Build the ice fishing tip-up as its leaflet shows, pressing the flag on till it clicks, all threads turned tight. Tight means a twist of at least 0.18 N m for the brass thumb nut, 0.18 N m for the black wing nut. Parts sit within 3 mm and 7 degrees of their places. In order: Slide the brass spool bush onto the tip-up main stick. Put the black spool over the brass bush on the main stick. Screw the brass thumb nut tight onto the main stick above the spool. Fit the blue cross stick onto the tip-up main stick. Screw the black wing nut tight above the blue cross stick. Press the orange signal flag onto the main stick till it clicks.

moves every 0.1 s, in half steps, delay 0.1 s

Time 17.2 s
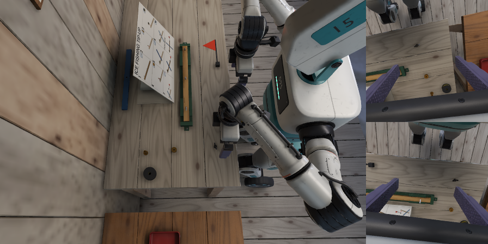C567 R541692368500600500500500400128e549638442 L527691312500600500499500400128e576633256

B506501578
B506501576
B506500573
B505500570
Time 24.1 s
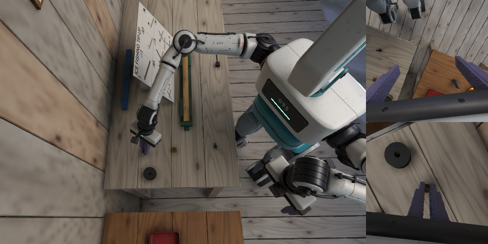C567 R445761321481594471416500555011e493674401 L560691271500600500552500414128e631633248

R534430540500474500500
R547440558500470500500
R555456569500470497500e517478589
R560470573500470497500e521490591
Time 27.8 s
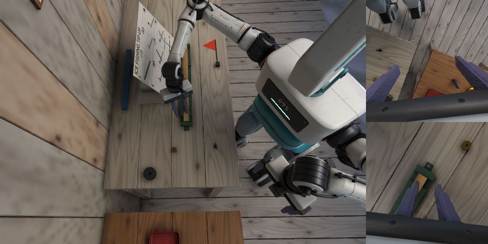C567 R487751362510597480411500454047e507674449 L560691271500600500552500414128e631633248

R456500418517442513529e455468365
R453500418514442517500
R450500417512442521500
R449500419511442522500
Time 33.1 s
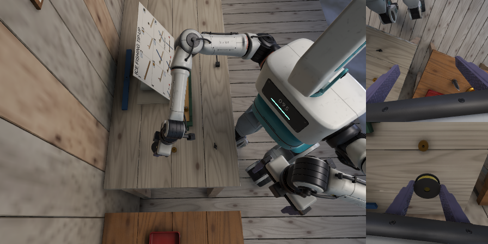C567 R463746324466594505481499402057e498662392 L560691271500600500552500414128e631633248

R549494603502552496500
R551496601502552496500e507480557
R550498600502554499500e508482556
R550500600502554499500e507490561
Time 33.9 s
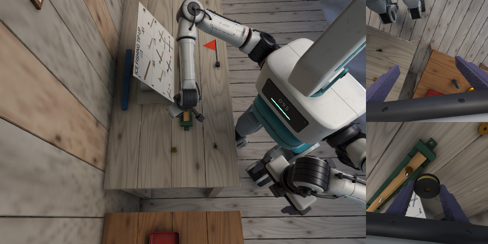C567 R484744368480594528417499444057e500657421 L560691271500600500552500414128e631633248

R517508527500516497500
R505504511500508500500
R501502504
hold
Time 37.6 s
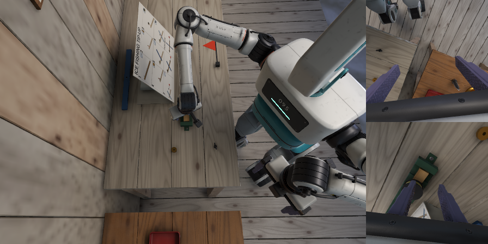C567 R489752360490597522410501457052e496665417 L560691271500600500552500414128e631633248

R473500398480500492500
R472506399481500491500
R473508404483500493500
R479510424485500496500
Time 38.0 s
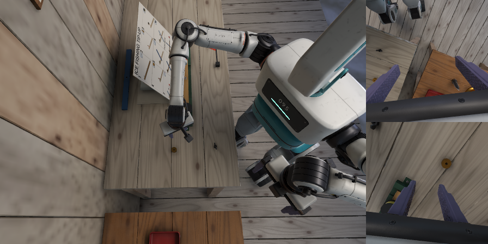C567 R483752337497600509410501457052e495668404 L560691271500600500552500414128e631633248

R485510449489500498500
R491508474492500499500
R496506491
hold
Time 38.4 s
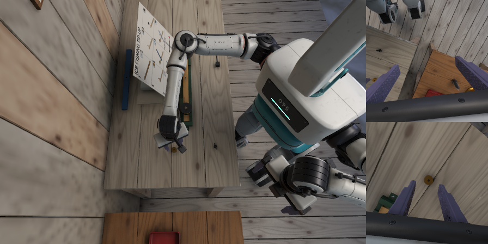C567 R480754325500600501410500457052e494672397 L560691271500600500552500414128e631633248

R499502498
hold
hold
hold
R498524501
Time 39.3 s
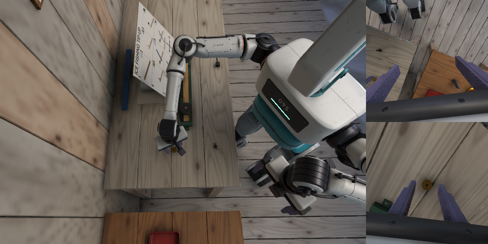C567 R479763325500600500409500457052e493676396 L560691271500600500552500414128e631633248

R500522500
R500510500
hold
hold
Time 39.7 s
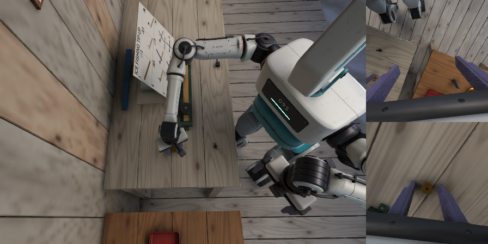C567 R479768325500600500410500457052e493679396 L560691271500600500552500414128e631633248

R500500500500500500460
R500500500500500500460
R500500500500500500460
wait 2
R500500500500500500465
hold
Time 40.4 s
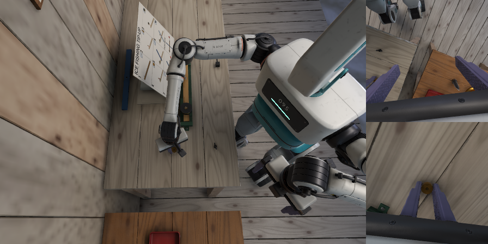C567 R479768325500600500410500457025e493679396 L560691271500600500552500414128e631633248

hold
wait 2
R500476500500486500500
R501450504500470500500
R506432518500444500500e503464525
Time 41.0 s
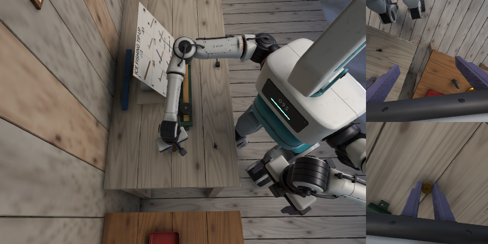C567 R479764325500600500413500451024e493678396 L560691271500600500552500414128e631633248

R510428537502420499500
R515438558502410499500
R520452572502408499500
R521466581502406499500
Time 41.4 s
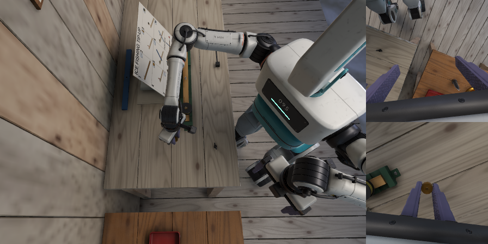C567 R482750335499600499457499410024e494671406 L560691271500600500552500414128e631633248

R523478587502406499500e513498587
R524488588502406499500e518502586
R524494588502406499500e522510585
R523500590502408499500e526518585
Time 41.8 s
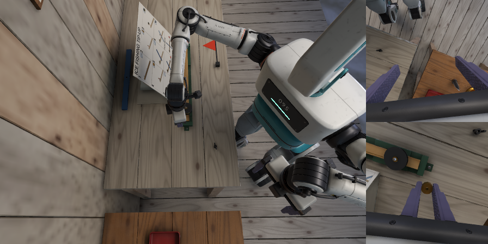C567 R487745354499600499527499404024e497671426 L560691271500600500552500414128e631633248

R523504587502412499500e531522581
R519506568502428499500e527518562
R513510545503450500500
R508510524503472500500
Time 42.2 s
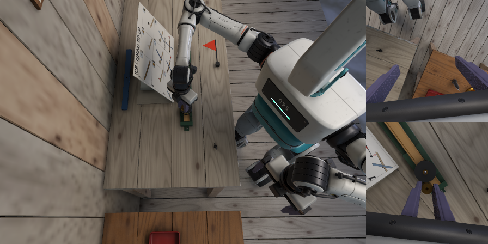C567 R491746370500600499577500436024e503675444 L560691272500600500552500414128e631633248

R503506510502488499500
hold
hold
hold
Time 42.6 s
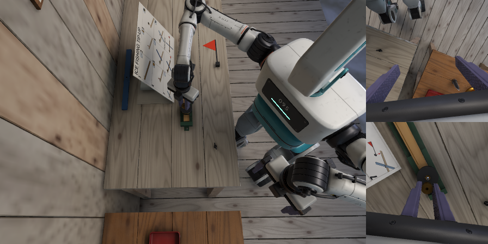C567 R492747372500600500582500443024e504676446 L560691271500600500552500414128e631633248

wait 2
R506508508
R511514515
R509518513
R507518507
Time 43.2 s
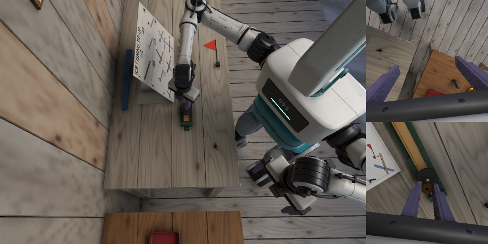C567 R493749374500600500582500443024e505677448 L560691271500600500552500414128e631633248

R502514503
R500510500
R500510500
R500510500
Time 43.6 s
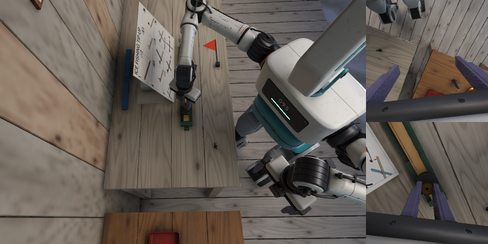C567 R493752375500600500582500443024e505678449 L560691271500600500552500414128e631633248

R500510500
R500510500
hold
hold
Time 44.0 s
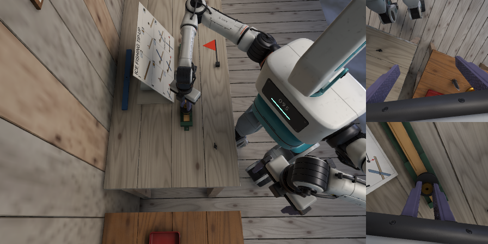C567 R493754375500600500582500443024e505679449 L560691271500600500552500414128e631633248

R500502500500542500500
R500502500500586500500
R500502500500602500500e501496502
R500502500500604500500
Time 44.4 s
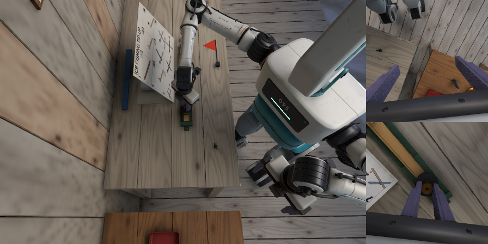C567 R493754375500600500560500420024e505679449 L560691271500600500552500414128e631633248

R500502500500604500500
R500502500500604500500
R500502500500602500500e499494496
R500502500500602500500
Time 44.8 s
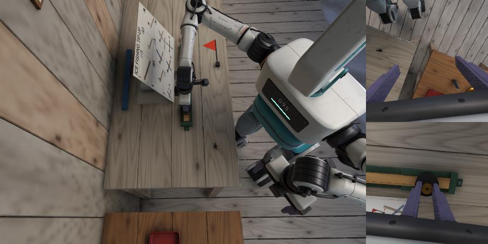C567 R493754375500600500485500401024e505679449 L560691271500600500552500414128e631633248

R500502500500602500500
R500502500500602500500
R500502500500604500500e499496496
R500502500500604500500
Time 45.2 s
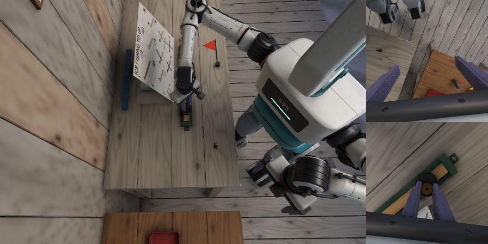C567 R493754375500600500420500440024e505679449 L560691271500600500552500414128e631633248

R500502500500602500500
R500502500500602500500
R500502500500602500500e499496496
R500502500500602500500
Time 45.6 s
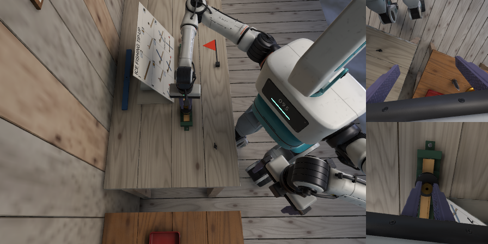C567 R493754375500600500401500515024e505679449 L560691271500600500552500414128e631633248

R499502498500602500500
R499502498500604500500
R499502498500604500500e500494500
R500502500500602500500
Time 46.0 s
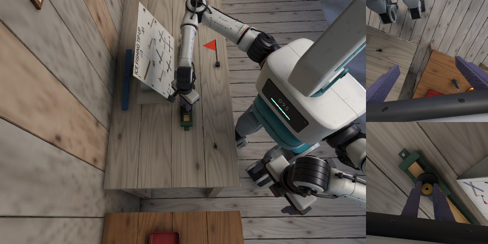C567 R493754375500600500441500581024e505678448 L560691271500600500552500414128e631633248

R500502500500602500500
R500502500500602500500
R500502500500602500500e499496496
R499502498500602500500
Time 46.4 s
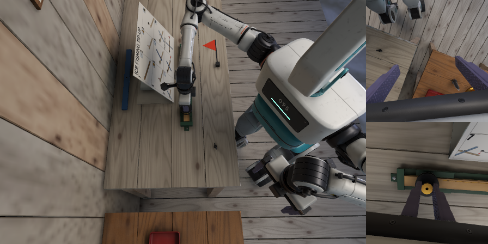C567 R494754375500600500515500599024e505678449 L560691271500600500552500414128e631633248

R500502500500602500500
R500502500500604500500
R500502500500604500500e499496496
R500502500502594499510
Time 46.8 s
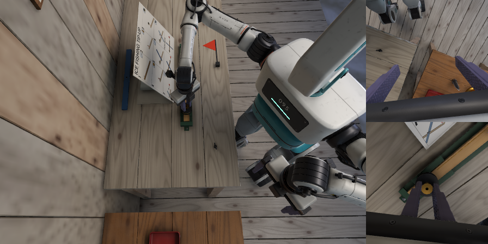C567 R493754375500600500581500559024e505678449 L560691271500600500552500414128e631633248

R500502500502558499500
R500502500500520500500
hold
R500500500500492500500
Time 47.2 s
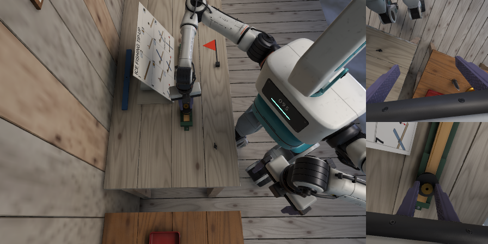C567 R493755375500600500599500517034e505677448 L560691271500600500552500414128e631633248

R500500500500454500500
R500500500500414500500
R500500500500396500500e501494502
R500500500500392500500
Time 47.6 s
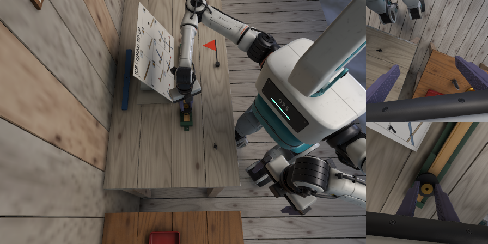C567 R493755375500600500587500549034e505678448 L560691271500600500552500414128e631633248

R499500498500392500500
R500500500500394500500
R500500500500394500500
R498500501500392500500e501498502
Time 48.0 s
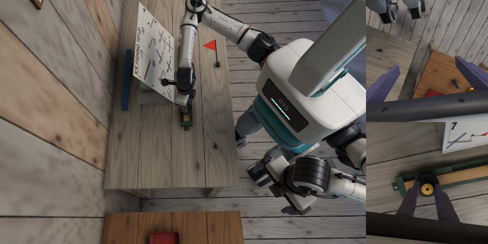C567 R493755375500600500523500597034e505678448 L560691271500600500552500414128e631633248

R498500501500392500500
R500500500500394500500
R500500500499394498500
R500500500499392498500e501498502
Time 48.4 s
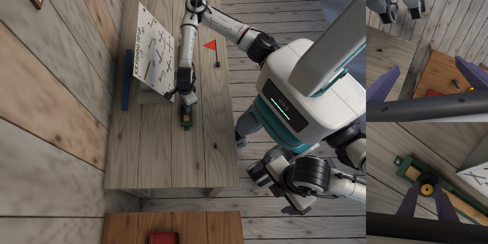C567 R493755375500600500445499583034e505678448 L560691271500600500552500414128e631633248

R500500500500392500500
R500500500500392500500
R500500500500394500500
R500500500500394500500e500500500
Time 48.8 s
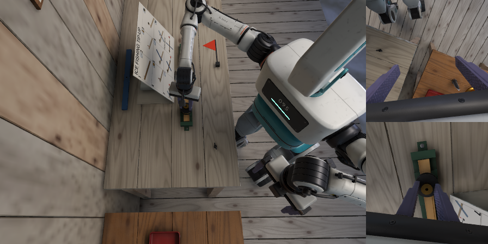C567 R493755375500600500401500515034e505678448 L560691271500600500552500414128e631633248

R500500500500392500500
R500500500499392498500
R500500500499394498500e501500502
R500500500500394500500
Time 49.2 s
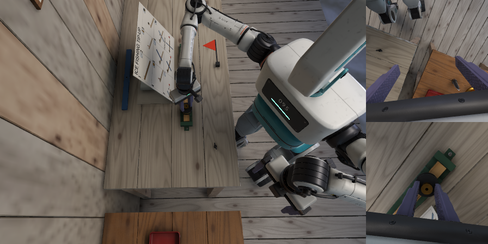C567 R493755375500600500421500438034e505679449 L560691271500600500552500414128e631633248

R500500500500392500500
R500500500500392500500e500498500
R500500500500394500500
R500500500500394500500
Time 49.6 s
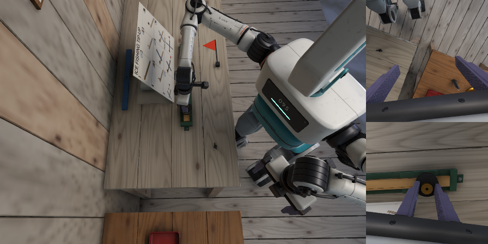C567 R493755375500600500492500400034e505679449 L560691271500600500552500414128e631633248

R500500500500392500500
R500502500500392500500e500498500
R500500500500394500500
R500498500500402500500
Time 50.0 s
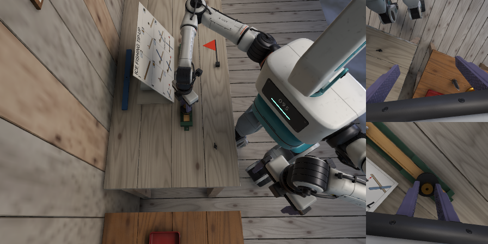C567 R493755375500600500568500426034e505679449 L560691271500600500552500414128e631633248

R501500502500438500500
hold
R500500500
R500500500500500500466
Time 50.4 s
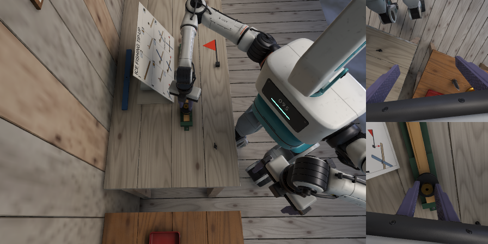C567 R493755375500600500594500466034e505680449 L560691271500600500552500414128e631633248

hold
hold
hold
hold
hold
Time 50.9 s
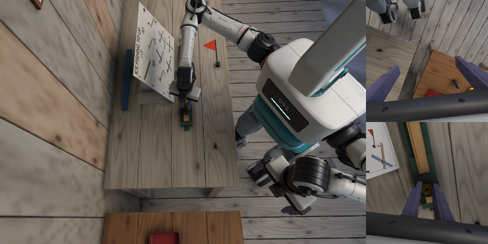C567 R493755375500600500594500466023e505680449 L560691271500600500552500414128e631633248

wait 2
R500500500500546500500
R500500500500592500500e499494496
R500500500500606500500
R500500500500606500500
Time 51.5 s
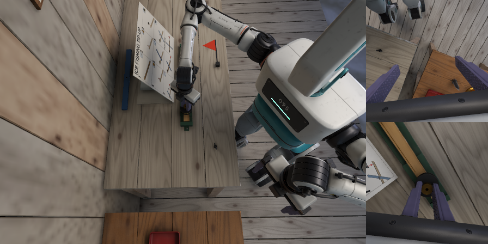C567 R493755375500600500570500429023e505679449 L560691271500600500552500414128e631633248

R500500500500608500500
R500500500500608500500e499494496
R500500500500608500500
R500500500500608500500
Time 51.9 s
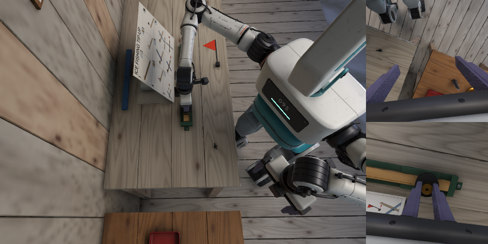C567 R493755375500600500495500400023e505679449 L560691271500600500552500414128e631633248

R500500500500606500500
R500500500500606500500e499496496
R500500500500608500500
R500500500500608500500
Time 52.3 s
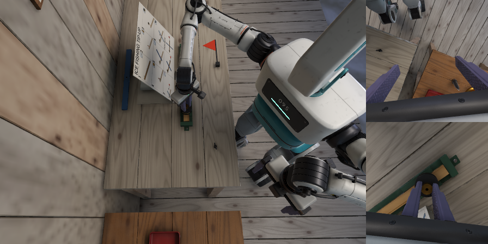C567 R493755375500600500424500436023e505679448 L560691271500600500552500414128e631633248

R500500500500608500500
R500500500500608500500e501492502
R500500500500606500500
R500500500500606500500
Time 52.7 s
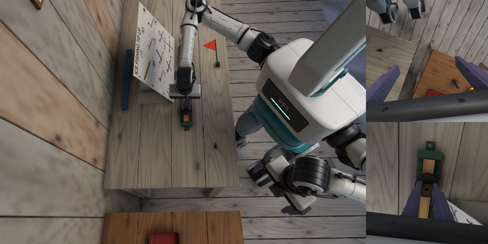C567 R493755375500600500401500513023e505678448 L560691271500600500552500414128e631633248

R500500500500608500500
R500500500500608500500
R500500500500608500500e501494502
R500500500500608500500
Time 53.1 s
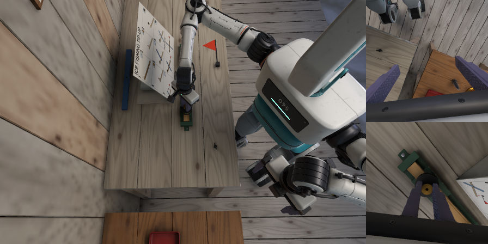C567 R493755375500600500442500581023e505678448 L560691271500600500552500414128e631633248

R500500500500606500500
R500500500500606500500
R500500500500608500500e499494496
R500500500500608500500
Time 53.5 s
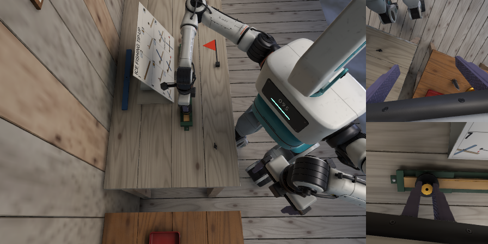C567 R493755375500600500520500598023e505678448 L560691271500600500552500414128e631633248

R500500500500606500500
R500500500500608500500
R500500500500608500500e499494496
R500500500500600500511
